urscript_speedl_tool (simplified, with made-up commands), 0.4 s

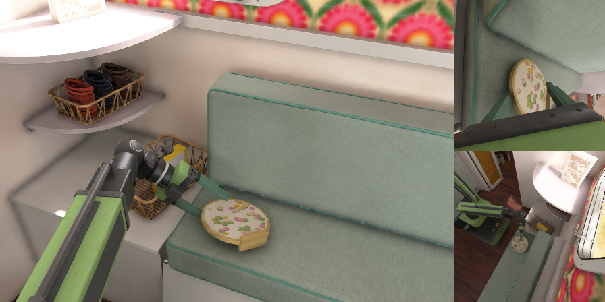R -22 716 754, 79 61 -3, 61 -79 -3, 83. Camera 836, 1 58 81, 100 -2 0

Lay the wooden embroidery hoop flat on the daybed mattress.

speedl(in_tool([-0.003, -0.031, -0.029, 0.04, 0.00, -0.01]), a=5)
rq_move(62)
